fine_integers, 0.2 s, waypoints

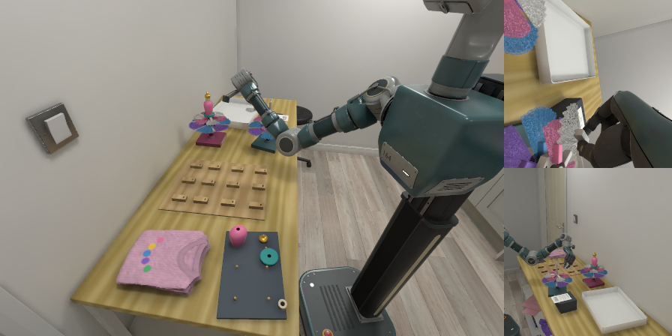R 373 -637 201, -58 -11 -81, 17 -99 2, 0, tips 15 36 123, 16 56 125, 6 45 63, -10 43 56, -22 42 51. Base. Camera 526 435 634, -10 -79 -60, -99 11 2
37290,-63748,20103,29137,2350,-9475,0,1466,3593,12334,1635,5596,12488,635,4533,6298,-972,4258,5630,-2211,4152,5077,0,0,0

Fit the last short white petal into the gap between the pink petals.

36029,-64980,19400,29075,2287,-9517,0,1586,4590,12077,1746,4517,12102,631,4535,6290,-981,4244,5662,-2160,4154,5149,2,3,2
